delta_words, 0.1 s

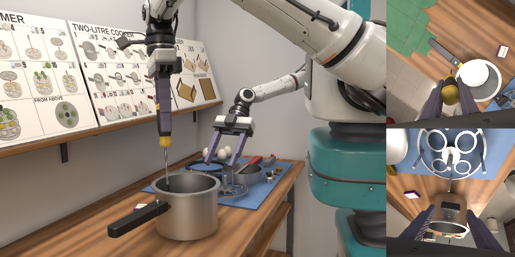R 75 277 1015, -39 71 -59, 84 1 -55, 75. L -68 120 764, 3 99 -13, -25 13 96, 29. Base. Camera 412, 0 16 99, 100 3 0

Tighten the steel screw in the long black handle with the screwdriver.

R right 0 L left 9 down 2 away 1 tipaway 4 ccw 25 tipleft 2 close 29 B500500500
